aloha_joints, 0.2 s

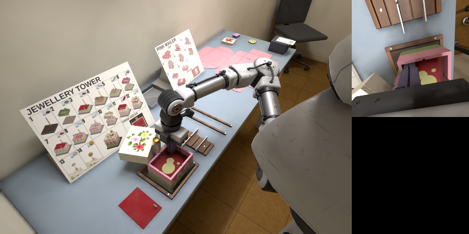R joints 41 104 -81 131 107 -88 158, 552 159 874, -1 0 -100, -92 -39 1, 2. Torso joints 532. Base. Camera 112 413 1525, 62 -38 -69, -51 -86 1
[0.713, 1.807, -1.413, 2.288, 1.861, -1.532, 2.762, 0.02, 0.532, 0.000, 0.000, 0.000]

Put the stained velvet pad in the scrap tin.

[0.712, 1.819, -1.382, 2.274, 1.890, -1.550, 2.755, 0.00, 0.532, 0.000, 0.000, 0.000]
